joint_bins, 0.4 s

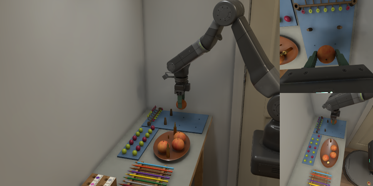R joints 17 43 84 0 53 -18, 536 -210 110, 0 0 -100, 3 -100 0, 55. Torso joints 457. Camera 183 1209 703, 36 -87 -34, -93 -37 -5

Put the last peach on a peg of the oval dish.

92 115 142 128 127 157 115 128
